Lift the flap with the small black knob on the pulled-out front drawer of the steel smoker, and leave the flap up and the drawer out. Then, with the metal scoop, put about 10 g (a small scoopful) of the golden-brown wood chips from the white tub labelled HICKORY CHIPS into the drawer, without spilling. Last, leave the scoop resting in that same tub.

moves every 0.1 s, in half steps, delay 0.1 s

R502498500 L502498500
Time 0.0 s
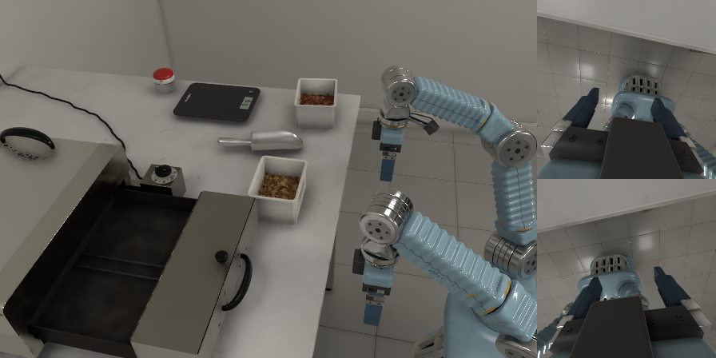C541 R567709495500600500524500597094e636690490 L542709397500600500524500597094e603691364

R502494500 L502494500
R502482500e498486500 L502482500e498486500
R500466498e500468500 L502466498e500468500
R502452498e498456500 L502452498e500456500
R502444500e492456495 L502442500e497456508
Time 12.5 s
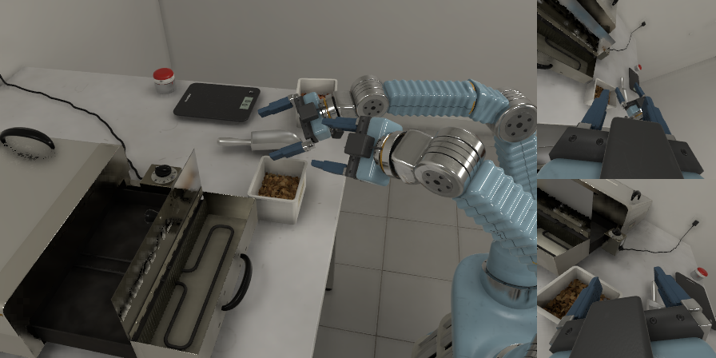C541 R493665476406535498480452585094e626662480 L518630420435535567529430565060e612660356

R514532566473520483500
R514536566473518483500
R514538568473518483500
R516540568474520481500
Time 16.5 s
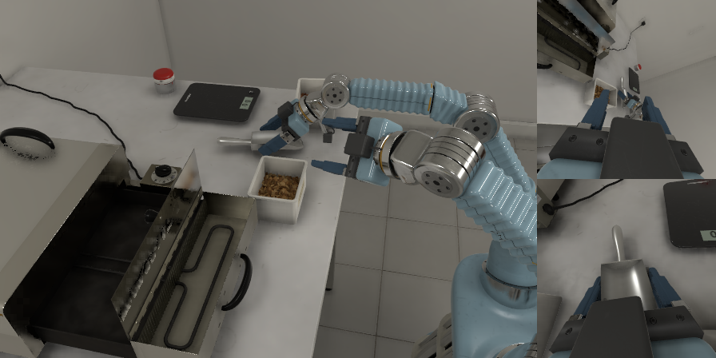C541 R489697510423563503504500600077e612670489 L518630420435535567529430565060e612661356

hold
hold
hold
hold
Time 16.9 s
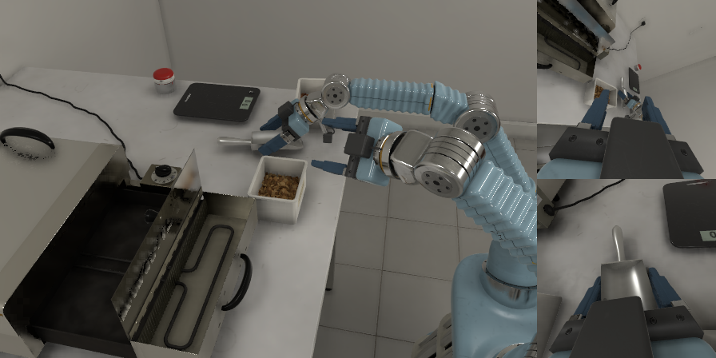C541 R489696510422563503504500600077e612670489 L518630420435535567529430565060e612661356

hold
R502498498
hold
hold
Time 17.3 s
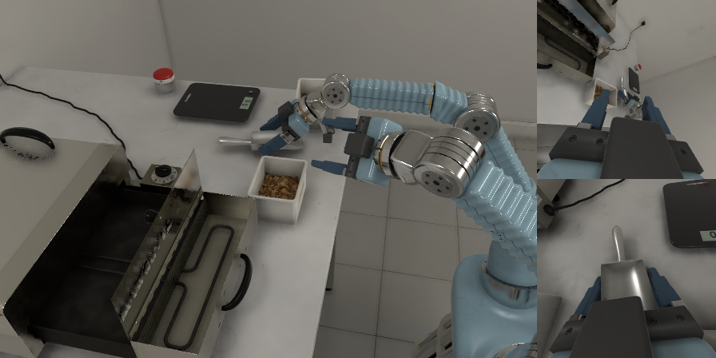C541 R489696510422563503504500600077e612670489 L518630420435535567529430565060e612661356

hold
R504490498
R510480499
R520462498
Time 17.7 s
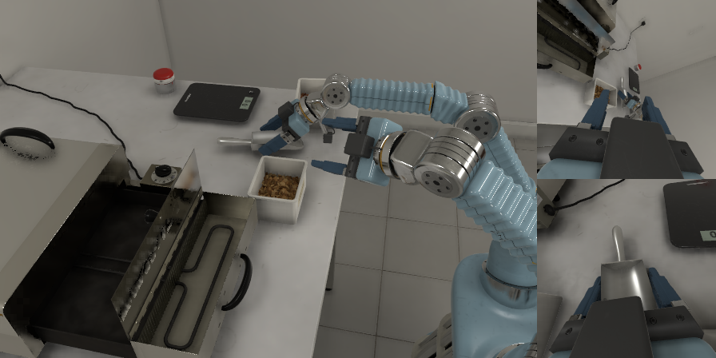C541 R489696510422563503504500600077e612669489 L518630420435535567529430565060e612661356

R526448499
R531438493500498502500
R530438485498494504500
R527444470497488510500
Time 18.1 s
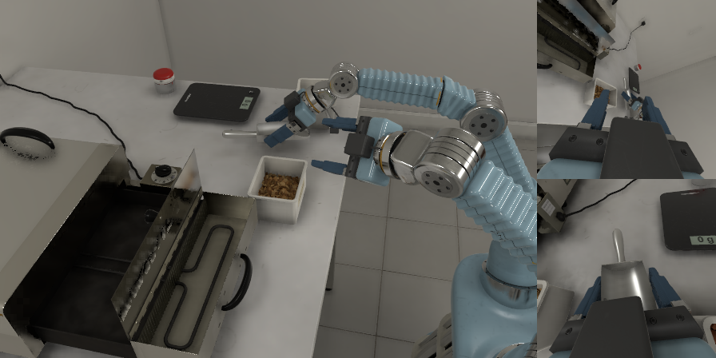C541 R494687509422562503504500600077e616667489 L518630420435535567529430565060e612661356

R522450458497480514500
R519458446496474518500
R516464439494472520500
R516466435494470520500
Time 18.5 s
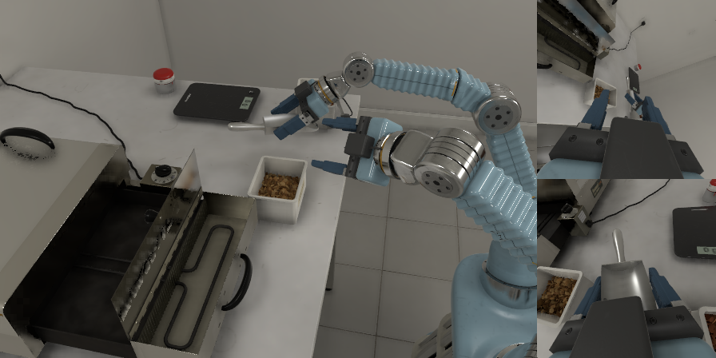C541 R498678501417555491491502600077e623665491 L518630420435535567529430565060e612661356

R516466435494470520500
R516466435494470522460
R513474449494476518460
R506486476497488508460
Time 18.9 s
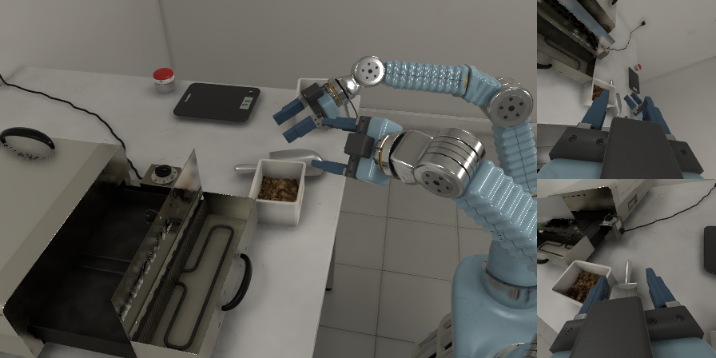C541 R501671488414542471470503595065e629663495 L518630420435535567529430565060e612661356

R503494494500496502460
R502498500500500500464
hold
hold
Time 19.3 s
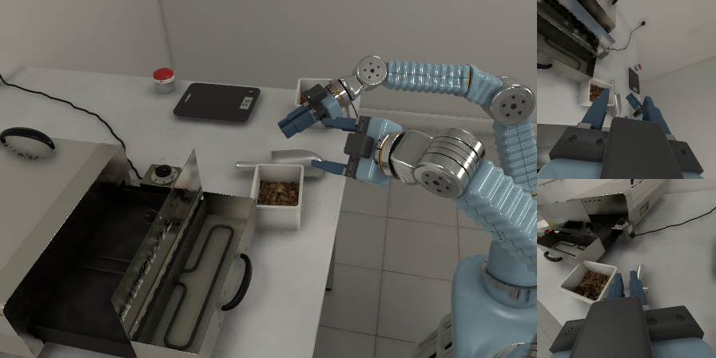C541 R502670485414539466465503594007e630663496 L518630420435535567529430565060e612661356

hold
hold
hold
hold
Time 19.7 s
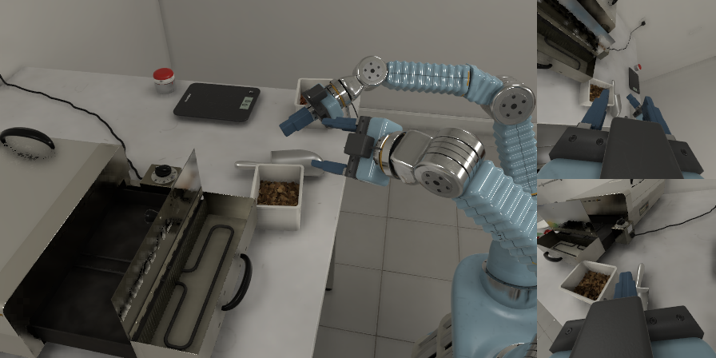C541 R502670485414539466465503594000e630663496 L518630420435535567529430565060e612661356

hold
hold
hold
hold
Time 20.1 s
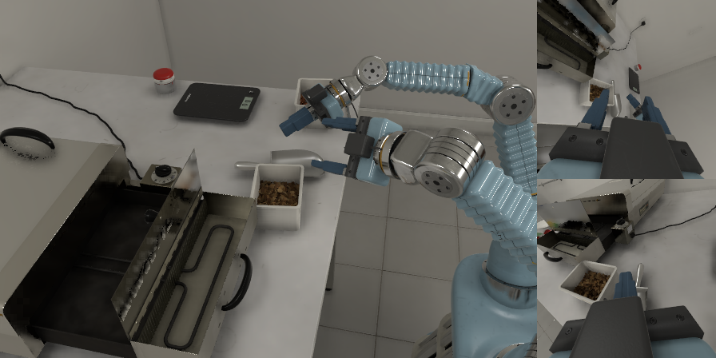C541 R502670485414539466465503594000e630663496 L518630420435535567529430565060e612661356

hold
hold
hold
hold
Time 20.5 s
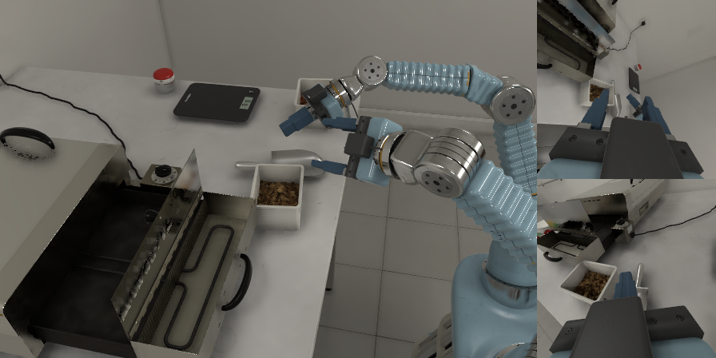C541 R502670485414539466465503594000e630663496 L518630420435535567529430565060e612661356

R502502502498504498530
R501510508495508493500
R500522516491516487500
R500530522488522483500
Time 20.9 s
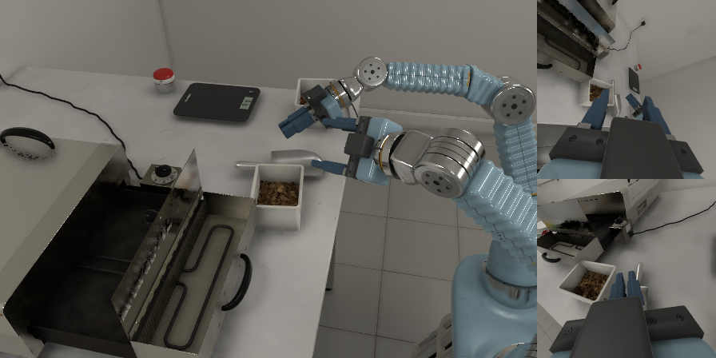C541 R502671485414540468468505594016e630663496 L518630420435535567529430565060e612661356

R500536524486524481500
R499540528486526479500
R499542526486526479500
R498540520488524481500
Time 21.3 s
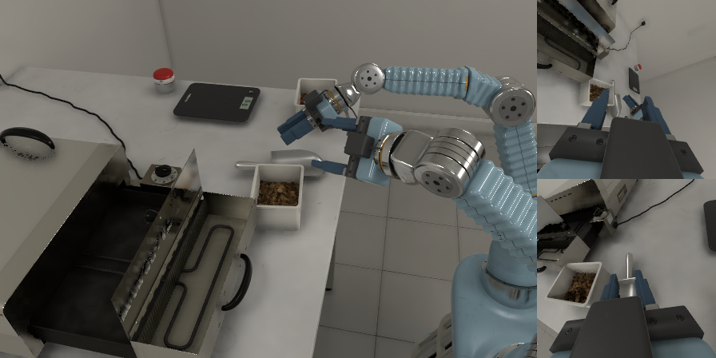C541 R501679491416549478485518597030e629663494 L518630420435535567529430565060e612661356

R497540512491518487500
R494538503495510491500
R492536495
R493532491
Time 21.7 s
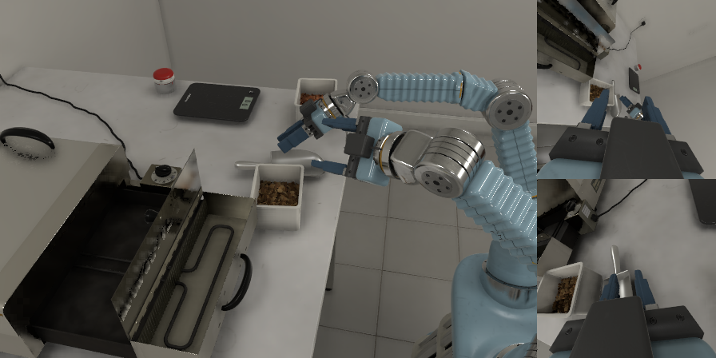C541 R500688493419556485500526597030e627663492 L518630420435535567529430565060e612661356

R495522491
R499512494
hold
hold
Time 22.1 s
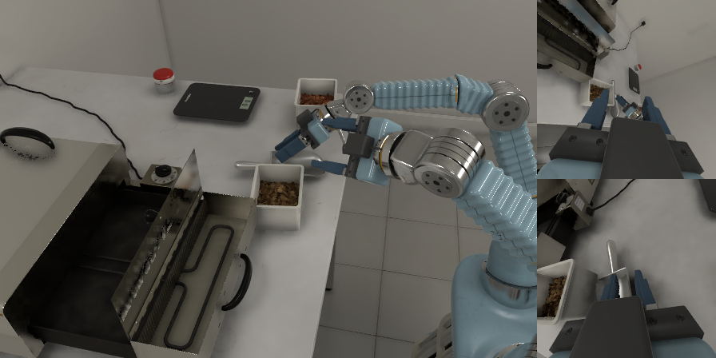C541 R499693492419557485500526597030e626664491 L518630420435535567529430565060e612661356

R502496500
R500498500500502500470
hold
hold
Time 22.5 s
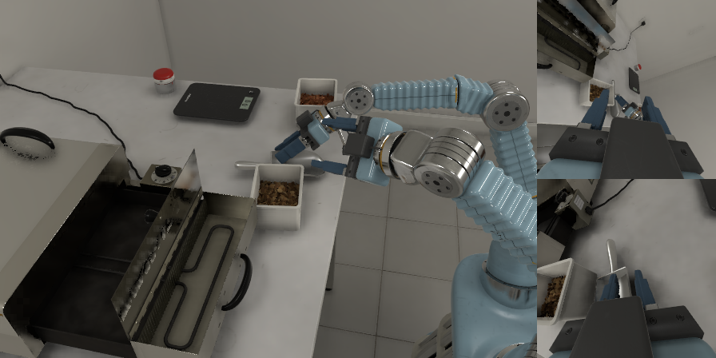C541 R499694492419557485501526597029e626664491 L518630420435535567529430565060e612661356

hold
hold
hold
R504492500
